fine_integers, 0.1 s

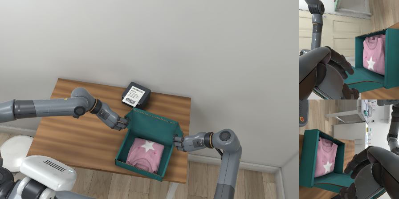R 538 -320 191, 56 42 -72, -60 80 0, 30, tips 16 23 124, 26 71 125, 6 70 125, -15 71 121. L 555 -29 191, 55 -41 -73, 59 81 -1, 31, tips 17 -23 124, 26 -70 125, 6 -70 124, -15 -71 121. Base. Camera -112 -246 1323, 58 9 -81, 25 -97 8
53823,-31981,19061,-7605,22693,3048,3041,1638,2345,12388,2567,7053,12480,560,7020,12476,-1472,7094,12124,55541,-2900,19087,7475,22859,-3065,3138,1654,-2252,12393,2565,-7041,12489,560,-7040,12420,-1476,-7121,12075,0,0,0

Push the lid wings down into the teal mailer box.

54504,-31662,19042,-8011,22578,3213,3040,1646,2330,12390,2529,7025,12485,560,7039,12483,-1516,7134,12128,56177,-3393,19061,7463,22868,-3063,3114,1682,-2252,12342,2554,-7009,12445,560,-6976,12388,-1520,-7162,12079,7,-1,0
